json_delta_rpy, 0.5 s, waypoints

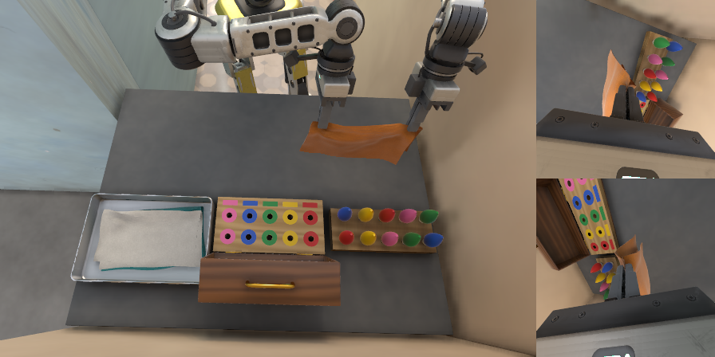R 521 -121 1009, 33 -17 -93, -82 43 -37, 2. L 616 60 1009, 32 -17 -93, 82 -44 37, 2. Base. Camera 783 -403 1561, -32 18 -93, 44 90 2

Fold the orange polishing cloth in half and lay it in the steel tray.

{"right": {"position": {"x": 0.4, "y": -2.2, "z": 1.2}, "rotation": {"roll": -0.2, "pitch": -0.1, "yaw": 0.0}, "grip": 0.03}, "left": {"position": {"x": 0.8, "y": -1.7, "z": 1.7}, "rotation": {"roll": -0.4, "pitch": -0.3, "yaw": 0.1}}, "base": {"forward": 0.3, "left": -0.1, "turn_left": 0.0}}
